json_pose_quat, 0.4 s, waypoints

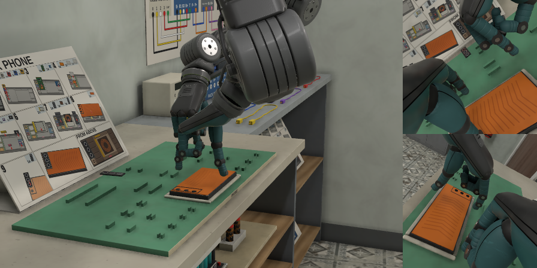R 169 -72 70, -15 1 -99, 6 100 0, 0, tips 21 44 80, 17 48 124, 6 44 74, -10 40 67. L 120 33 58, 2 2 -100, -100 0 -2, 56, tips 15 2 125, 15 -94 125, 6 -44 74, -10 -40 66. Base. Camera -337 1139 419, 37 -90 -24, -93 -38 -1
{"right": {"position": [0.169, -0.072, 0.070], "rotation": [0.073, -0.031, -0.997, -0.002], "gripper": 0.000, "thumb": [0.021, 0.044, 0.080], "index": [0.017, 0.048, 0.124], "middle": [0.006, 0.044, 0.074], "ring": [-0.010, 0.040, 0.067]}, "left": {"position": [0.120, 0.033, 0.058], "rotation": [0.013, -0.707, 0.707, 0.001], "gripper": 0.056, "thumb": [0.015, 0.002, 0.125], "index": [0.015, -0.094, 0.125], "middle": [0.006, -0.044, 0.074], "ring": [-0.010, -0.040, 0.066]}, "base": [0.000, 0.000, 0.000]}

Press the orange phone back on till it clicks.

{"right": {"position": [0.141, -0.024, 0.059], "rotation": [0.070, -0.252, -0.965, -0.019], "thumb": [0.022, 0.044, 0.080], "index": [0.017, 0.048, 0.125]}, "left": {"position": [0.144, 0.070, 0.058], "rotation": [0.015, -0.710, 0.704, 0.004], "gripper": 0.039, "thumb": [0.015, -0.007, 0.120], "index": [0.016, -0.074, 0.108], "middle": [0.006, -0.044, 0.075]}}
